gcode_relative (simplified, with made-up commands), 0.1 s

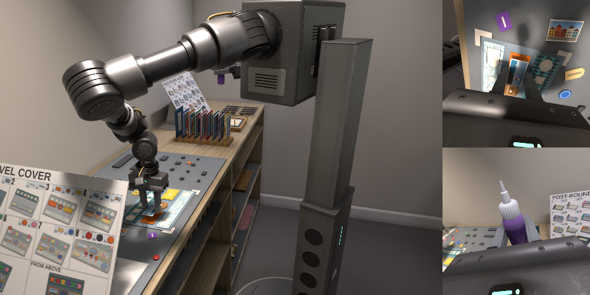R 555 -279 1215, 81 57 -14, 57 -82 0, 32. L 307 404 908, -1 0 -100, 94 34 0, 33. Base. Camera -383 982 1467, 54 -75 -38, -81 -59 0

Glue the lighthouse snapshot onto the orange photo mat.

T1 G91 G1 X0.0 Y0.0 Z0.0 A0.0 B0.0 C0.0 S0.0
T2 G91 G1 X0.9 Y0.5 Z-7.0 A0.0 B0.0 C0.0 S30.0
